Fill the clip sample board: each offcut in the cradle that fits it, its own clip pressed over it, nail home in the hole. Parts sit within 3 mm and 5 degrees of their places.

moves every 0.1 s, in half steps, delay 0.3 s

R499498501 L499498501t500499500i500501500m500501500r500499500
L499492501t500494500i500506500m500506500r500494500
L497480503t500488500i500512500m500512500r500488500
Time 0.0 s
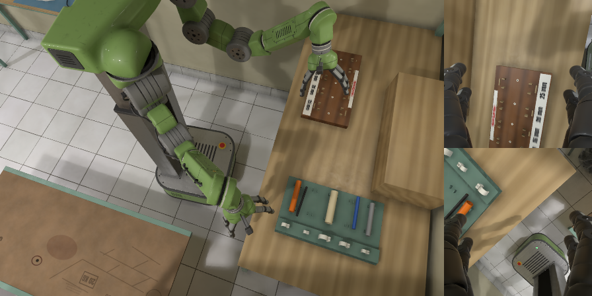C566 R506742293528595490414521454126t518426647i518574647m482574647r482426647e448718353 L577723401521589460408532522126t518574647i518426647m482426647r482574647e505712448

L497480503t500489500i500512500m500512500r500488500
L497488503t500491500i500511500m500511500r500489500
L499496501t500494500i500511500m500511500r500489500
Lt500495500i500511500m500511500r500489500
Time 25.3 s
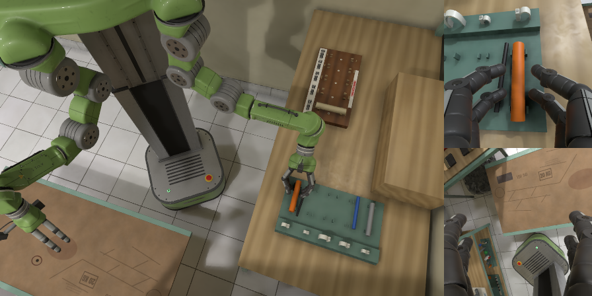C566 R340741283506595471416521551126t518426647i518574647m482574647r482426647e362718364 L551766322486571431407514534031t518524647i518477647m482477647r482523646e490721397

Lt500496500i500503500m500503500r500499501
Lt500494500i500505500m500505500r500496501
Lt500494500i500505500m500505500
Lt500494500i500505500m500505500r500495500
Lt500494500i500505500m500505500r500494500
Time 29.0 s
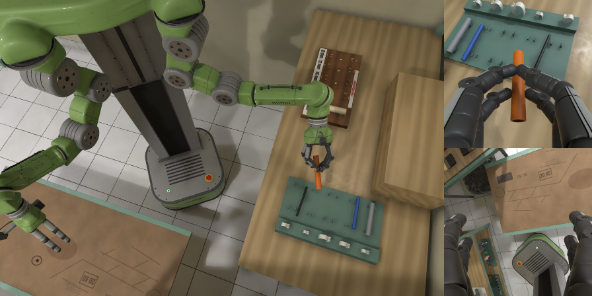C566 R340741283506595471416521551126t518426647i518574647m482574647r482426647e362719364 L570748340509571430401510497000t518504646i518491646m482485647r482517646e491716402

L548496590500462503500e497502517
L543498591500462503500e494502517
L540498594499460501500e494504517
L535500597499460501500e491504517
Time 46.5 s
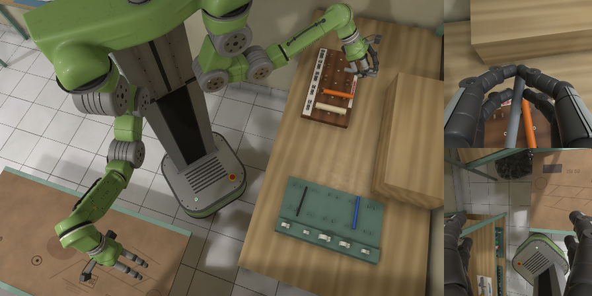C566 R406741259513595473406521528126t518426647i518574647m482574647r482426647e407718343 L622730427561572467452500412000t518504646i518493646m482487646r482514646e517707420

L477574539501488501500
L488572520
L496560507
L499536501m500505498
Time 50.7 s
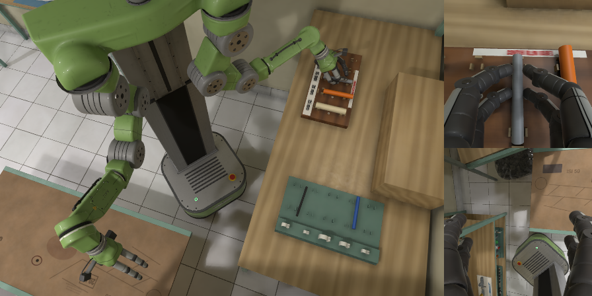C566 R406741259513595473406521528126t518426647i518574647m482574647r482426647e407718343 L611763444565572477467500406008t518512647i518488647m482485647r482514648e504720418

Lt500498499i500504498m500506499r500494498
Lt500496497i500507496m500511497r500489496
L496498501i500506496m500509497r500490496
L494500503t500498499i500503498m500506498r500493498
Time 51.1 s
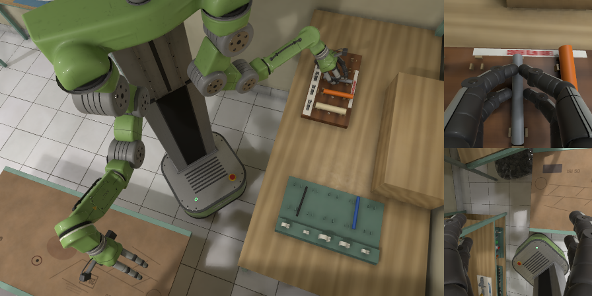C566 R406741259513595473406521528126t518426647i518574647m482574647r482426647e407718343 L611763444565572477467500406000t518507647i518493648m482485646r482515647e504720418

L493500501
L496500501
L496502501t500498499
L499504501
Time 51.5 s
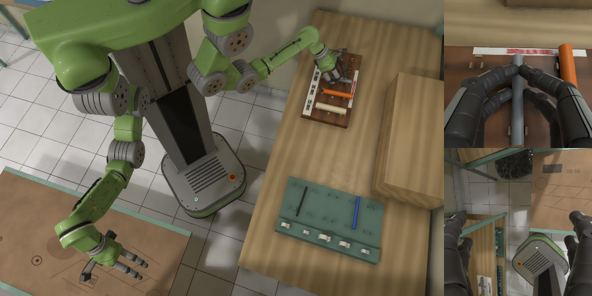C566 R406741259513595473406521528126t518426647i518574647m482574647r482426647e407718343 L610763444565572477467500406000t518507646i518494646m482486647r482514647e504720418

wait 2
Lt500500499i500502499m500505498r500495498
Lt500505500i500495500m500500499r500500499
Lt500512501i500488501m500495500r500505500
Lt500513501i500486501m500494500r500507500
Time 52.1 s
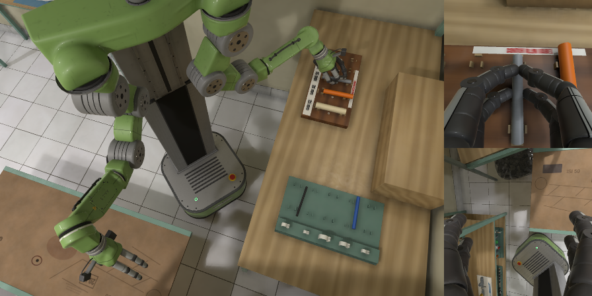C566 R406741259513595473406521528126t518426647i518574647m482574647r482426647e407718343 L610763444566572477467500406000t518507646i518494646m482486647r482514647e504720417

Lm500493500r500508500
Lr500508500
Lm500495501
Lm500496501r500505501
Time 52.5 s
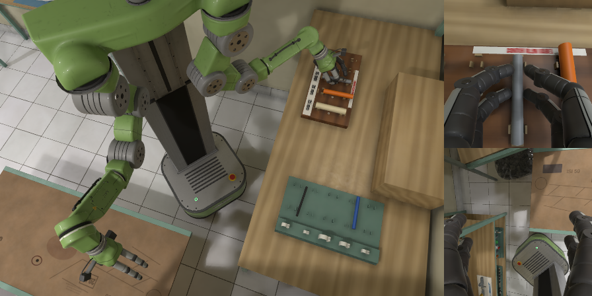C566 R406741259513595473406521528126t518426647i518574647m482574647r482426647e407718343 L610763444566572477467500406016t518517647i518485646m482483646r482516646e504720417

Lm500496501
hold
hold
L499480501t500502500i500497500m500495501r500505501
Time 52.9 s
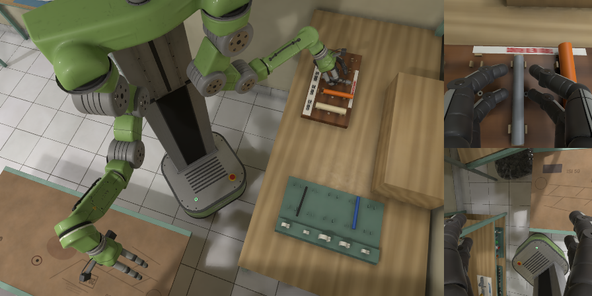C566 R406741259513595473406521528126t518426647i518574647m482574647r482426647e407718343 L610763444565572477467500406025t518521647i518479647m482478646r482522646e504720417

L499458499m500494501
L498446483t500502500m500498500r500502500
L495454460m500501500r500498500
L493470438m500503500
L490488426
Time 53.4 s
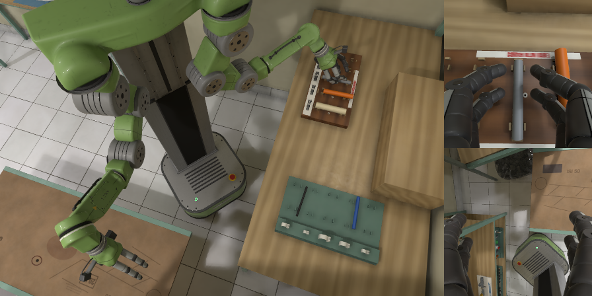C566 R406741259513595473406521528126t518426647i518574647m482574647r482426647e407718343 L610758444565572477467500406029t518523647i518477647m482474647r482526647e504719417

L492498431
L494500445
L496500470
hold
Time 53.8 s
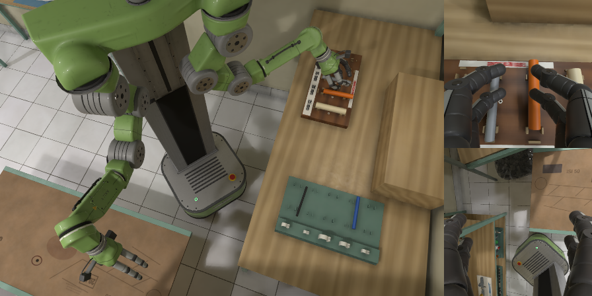C566 R406741259513595473406521528126t518426647i518574647m482574647r482426647e407718343 L608753433565572477467500406030t518523647i518477647m482476647r482524647e499718414

hold
hold
L500500500
L500502500
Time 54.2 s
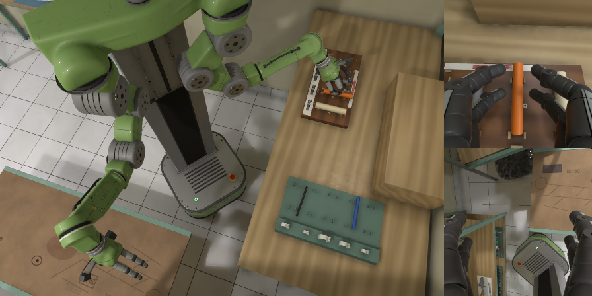C566 R406741259513595473406521528126t518426647i518574647m482574647r482426647e407718343 L607753425565572477467500406031t518523647i518477647m482476647r482524647e495717412

L500514500
L501528501
L501538501
L501538501
L499530501
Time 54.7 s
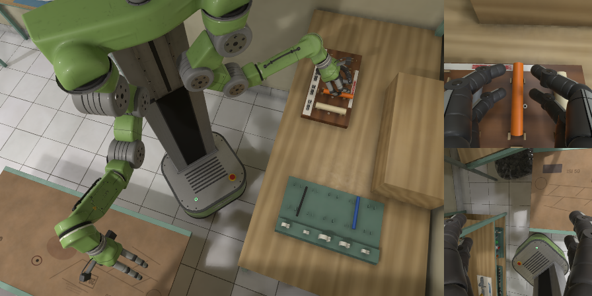C566 R406741259513595473406521528126t518426647i518574647m482574647r482426647e407718343 L608754425565572477467500406031t518523647i518477647m482476647r482524647e495718412

L499520501
hold
hold
hold
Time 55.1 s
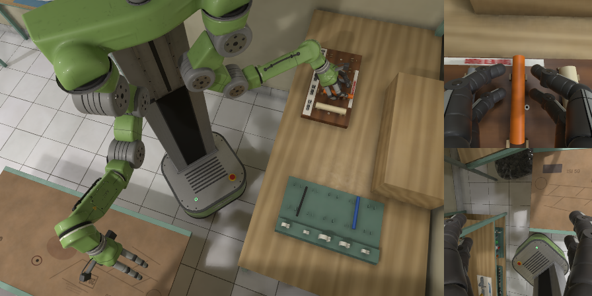C566 R406741259513595473406521528126t518426647i518574647m482574647r482426647e407718343 L608761425565572477467500406031t518523647i518477647m482476647r482524647e495720412

Lt500495500i500506500m500506500r500494500
hold
Lt500495500m500506500r500494500
Lt500495500i500506500m500506500r500494500
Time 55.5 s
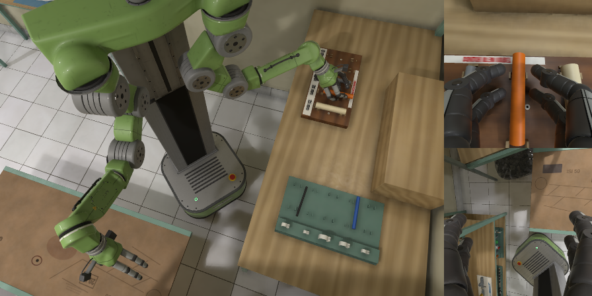C566 R406741259513595473406521528126t518426647i518574647m482574647r482426647e407718343 L608763425565572477467500406030t518523647i518477647m482476647r482524647e495720412

Lt500495500i500506500m500506500r500494500
Lt500495500i500506500m500506500r500494500
Lt500495500i500506500m500501499r500499499
Lt500495500i500506500
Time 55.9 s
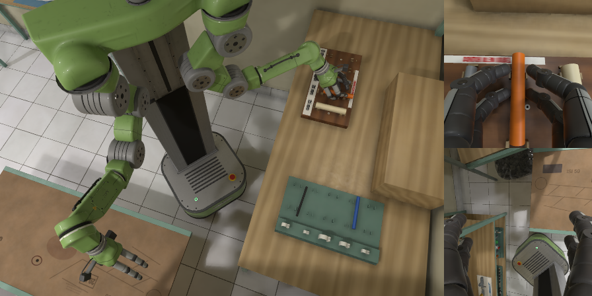C566 R406741259513595473406521528126t518426647i518574647m482574647r482426647e407718343 L608763425565572477467500406017t518517647i518484647m482483647r482517647e495720412

L500500500t500495500i500506500
Lt500495500i500506499
Lt500495500
Lt500498499i500504498m500505498r500495498
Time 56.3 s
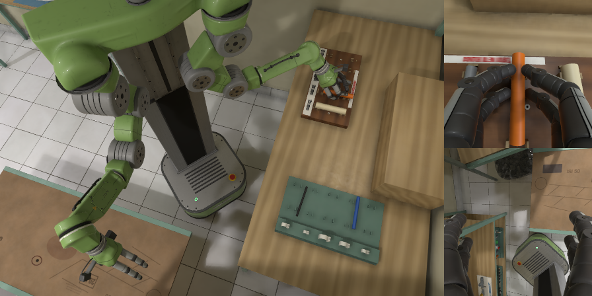C566 R406741259513595473406521528126t518426647i518574647m482574647r482426647e407718343 L608763425565572477467500406003t518510647i518490647m482483647r482517647e495720412

Lt500495497i500509496m500510497r500490497
Lt500498498i500505498m500506498r500494498
L494496503i500504498
L490492504
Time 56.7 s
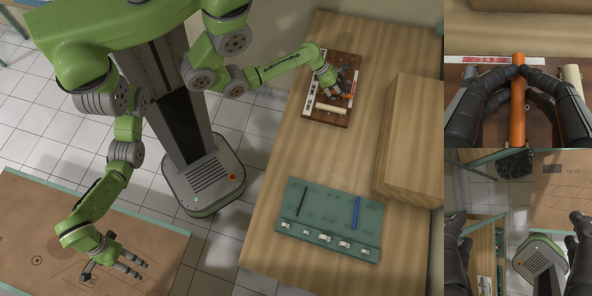C566 R406741259513595473406521528126t518426647i518574647m482574647r482426647e407718343 L608763425565572477467500406000t518507647i518494647m482484647r482516646e495720412

L484492507t500498499
L479496509
L480504508
L489510505
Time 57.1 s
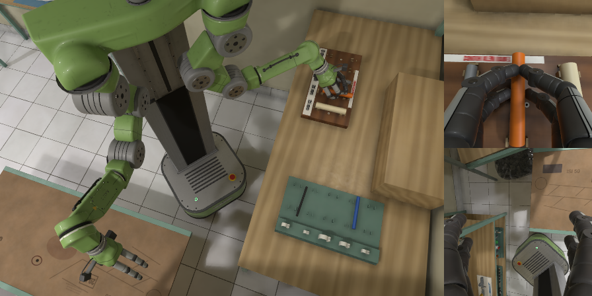C566 R406741259513595473406521528126t518426647i518574647m482574647r482426647e407718343 L607762425565572477467500406000t518507646i518494646m482484647r482516646e494720412

L497510503
hold
hold
L499502501
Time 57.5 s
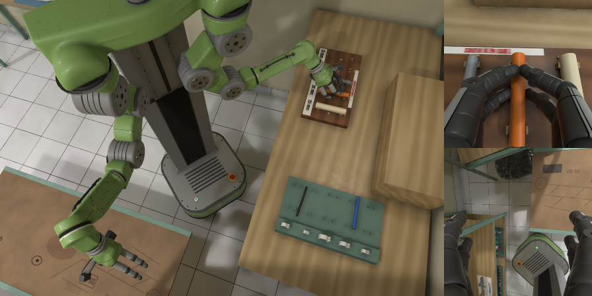C566 R406741259513595473406521528126t518426647i518574647m482574647r482426647e407718343 L604763426565572477467500406000t518507646i518495646m482484647r482516646e492720411

hold
Lt500499499i500502499m500504499r500496499
Lt500506500i500494500m500500499r500500499
Lt500513501i500486501m500494500r500505500
Lt500514501i500483501m500493500r500507500
Lm500492501r500507501
Lm500493501r500507501
Lm500494501
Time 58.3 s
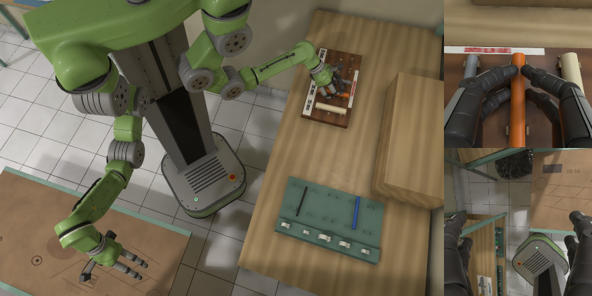C566 R406741259513595473406521528126t518426647i518574647m482574647r482426647e407718343 L604763426565572477467500406001t518510646i518492646m482484646r482517646e492720411

Lr500505501
hold
hold
L500474500t500499499i500501499m500501500r500500501
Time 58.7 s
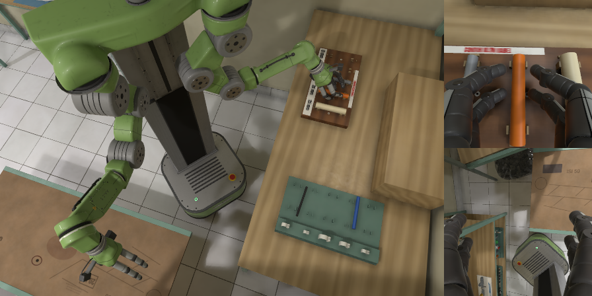C566 R406741259513595473406521528126t518426647i518574647m482574647r482426647e407718343 L604763426565572477467500406029t518523647i518477647m482477646r482523646e492720411

L500446497499502499500t500493498i500509497m500508498r500493498e501492501
L502420490499506499500t500487496i500518494m500518494r500481494e506486503
L501416475500510500500t500481492i500527489m500527489r500472488e510482504
L500422448501518501500t500503501i500496502m500497501r500503501
L500440422501528504500m500490505r500511505e515488507
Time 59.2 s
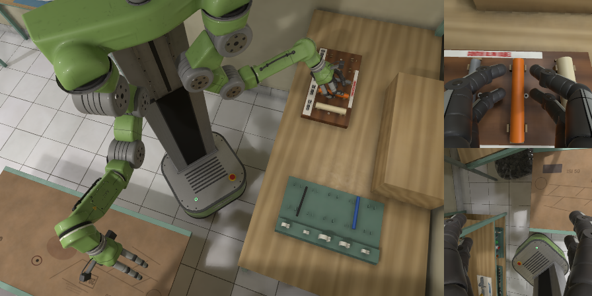C566 R406741259513595473406521528126t518426647i518574647m482574647r482426647e407718343 L604760426565572477467500406028t518522647i518478646m482476647r482525647e492719411

L499460404501534504500e522498506
L502470395501538504500t500504502e525498506
L501478391500540503500e530494505
L501480391500542503500m500499500
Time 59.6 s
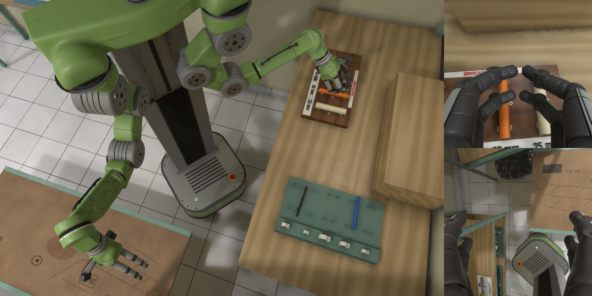C566 R406741259513595473406521528126t518426647i518574647m482574647r482426647e407717343 L603744416562573470455500410011t518515645i518487644m482486644r482514644e494716411

L498486391501540504500
L500488390503540503500
L500490390501540501500
L500490390501540501500
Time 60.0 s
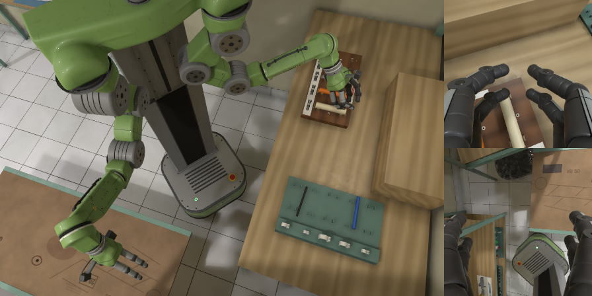C566 R406741259513595473406521528126t518426647i518574647m482574647r482426647e407718343 L603739394550575456433501426022t518519647i518481646m482481647r482519647e499715412

L498494391503540503500
L498498391503540503500
L498502391501540501500
L498502391501540501500
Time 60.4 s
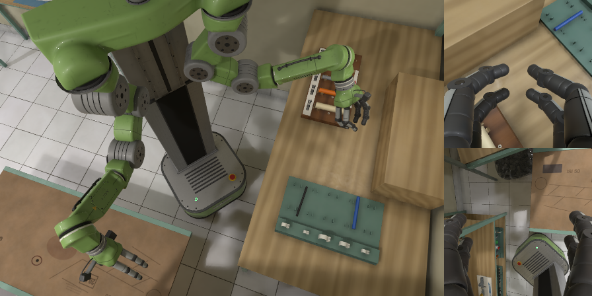C566 R406741259513595473406521528126t518426647i518574647m482574647r482426647e407718343 L603737370535577446416501447022t518519647i518481646m482481646r482519647e508713411

L498504391501540501500
L498508391503538500500
L498512391503538500500
L498514391501538499500
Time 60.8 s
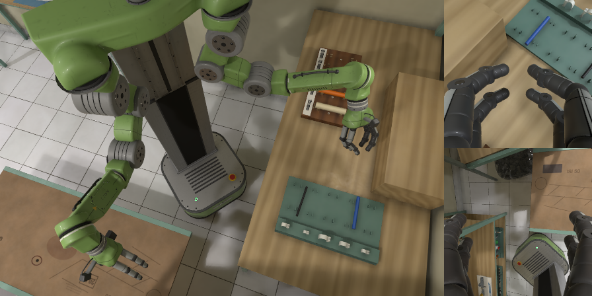C566 R406741259513595473406521528126t518426647i518574647m482574647r482426647e407718343 L602737347517579441404500472022t518519647i518481646m482481646r482519647e520709405

L498516391501540499500
L497520392501538499500
L497522395501536499500
L496528404503534497500
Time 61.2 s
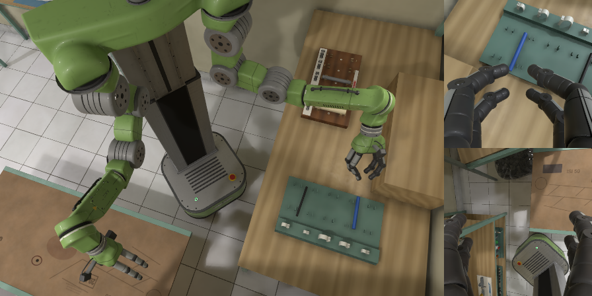C566 R406741259513595473406521528126t518426647i518574647m482574647r482426647e407718343 L602739328502580440400500496022t518519647i518481646m482481646r482519647e533705394

L497534431501524499500
L498538458500514497500
L499526484499506499500
hold
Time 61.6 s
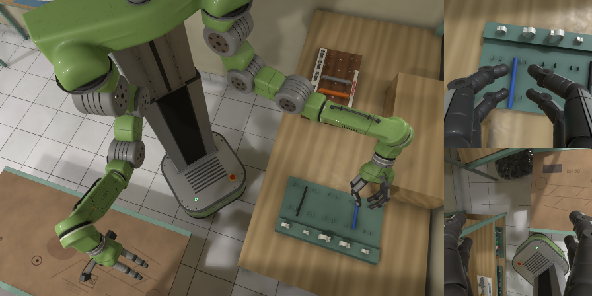C566 R406741259513595473406521528126t518426647i518574647m482574647r482426647e407718343 L601744306486581444403499523022t518519647i518481646m482481646r482519647e545698380

L500498503
hold
L500504500
L500526497
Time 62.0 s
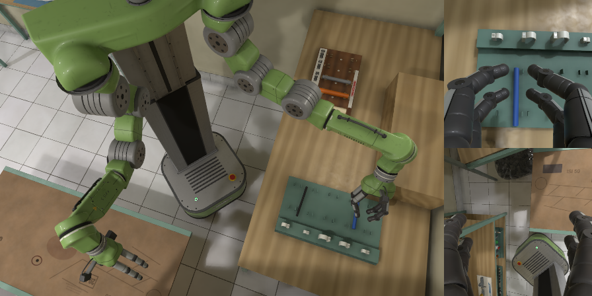C566 R406741259513595473406521528126t518426647i518574647m482574647r482426647e407718344 L601750298481582446405500533022t518519647i518481646m482481646r482519647e548696375

L500552497
L500568497
L500570497500498497500
L499556501
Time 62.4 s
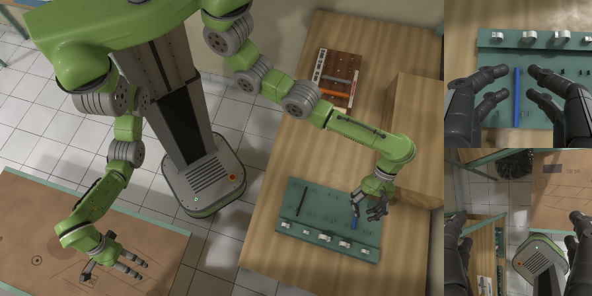C566 R406741259513595473406521528126t518426647i518574647m482574647r482426647e407718343 L601752297481582446405500532022t518519647i518481646m482481646r482519647e549697375

L497536503
L499514501
L497506503500500500500
hold
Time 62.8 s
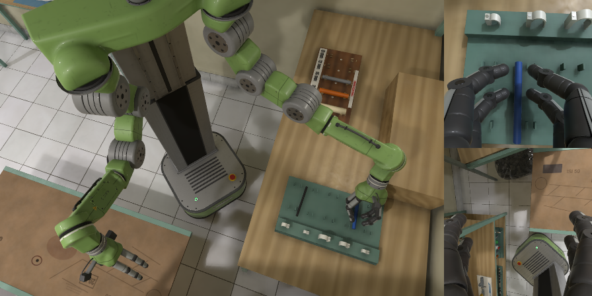C566 R406741259513595473406521528126t518426647i518574647m482574647r482426647e407718343 L601766297482582446405500532022t518519647i518481646m482481646r482519647e550701374

hold
Lt500497500i500502500m500502500r500498500
Lt500495500i500504500m500504500r500496500
Lt500495500
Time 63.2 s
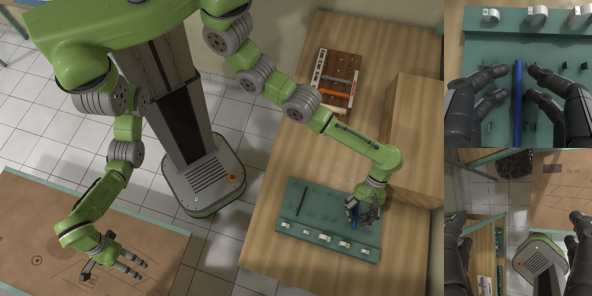C566 R405741259513595473406521528126t518426647i518574647m482574647r482426647e407718343 L601767297482582446405501532022t518519647i518481646m482480646r482519646e550701374

Lt500495500i500504500m500505500
Lt500495500i500504500m500504500r500495500
Lt500495500i500504500m500504500
Lt500495500i500504500m500505500
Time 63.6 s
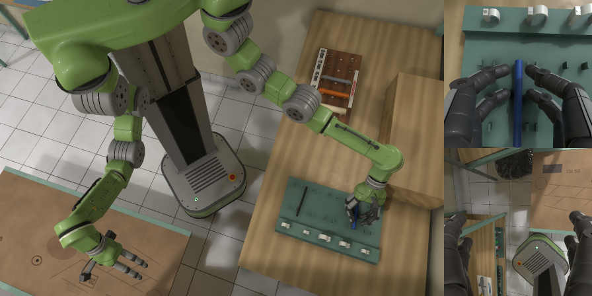C566 R406741259513595473406521528126t518426647i518574647m482574647r482426647e407718343 L601767297482582446405501532015t518515647i518483646m482483646r482519646e550701374

Lt500495500i500504500m500505500r500495500
Lt500495500i500504500m500505500
Li500504500m500505500r500495500
Li500505500m500505500r500495500
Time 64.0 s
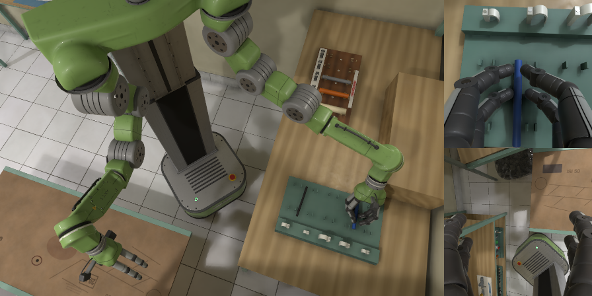C566 R406741259513595473406521528126t518426647i518574647m482574647r482426647e407718343 L601767297482582446405500532005t518509647i518488646m482487646r482517647e550701374

L499500501i500505500m500502500r500494500
L499492501t500497499i500503499m500503499r500496499
L500484500t500495497i500505497m500505497r500494497
L499476501t500495498i500504497r500495497
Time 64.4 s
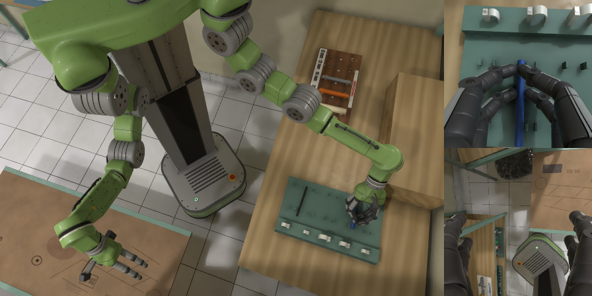C566 R406741259513595473406521528126t518426647i518574647m482574647r482426647e407718343 L601767297482582446405500532000t518505647i518491647m482492647r482516647e550701374

L497466503e497498503
L497462503e499496501
L499472501e501494499
hold
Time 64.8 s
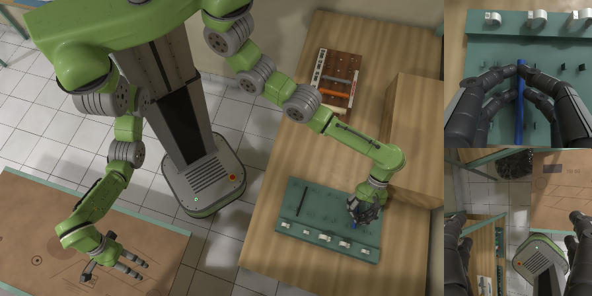C566 R406741259513595473406521528126t518426647i518574647m482574647r482426647e407718343 L601765296482582446405500532000t518504646i518492647m482492647r482515647e549700374

L499498501
Lt500497498
hold
Li500504498
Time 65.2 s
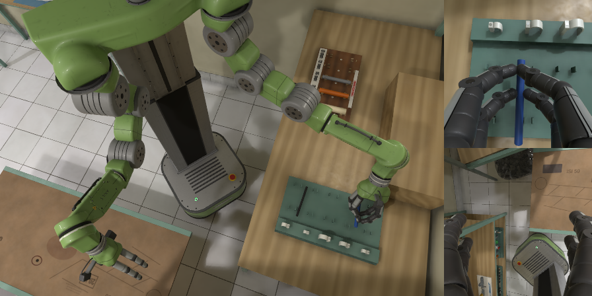C566 R406741259513595473406521528126t518426647i518574647m482574647r482426647e407717343 L601760297482582446405501532000t518504647i518491646m482492646r482515646e549700374

L499494501
L499472501
L498446504t500498499
L501428524500494500500
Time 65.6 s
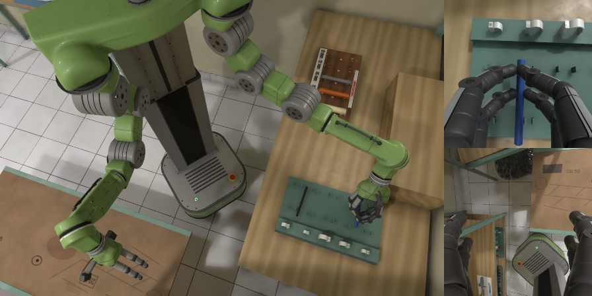C566 R406741259513595473406521528126t518426647i518574647m482574647r482426647e407717343 L601760297482582446405500532000t518504646i518491646m482492646r482515646e549700374

L502424548500488500500
L504438579500480500500
L505460601500474500500
L509476613500470503500
